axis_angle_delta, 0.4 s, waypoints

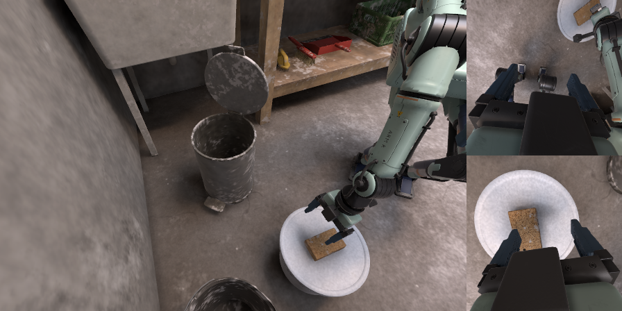R 478 -269 268, 18 -25 -95, -67 -74 7, 94. L 360 -54 599, 0 0 -100, 0 -100 0, 94. Camera 798 -385 919, -56 -29 -78, -41 91 -4

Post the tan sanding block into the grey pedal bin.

right position: 1.9 3.6 -2.2; rotation: 0.56 -0.69 -0.46 4.3
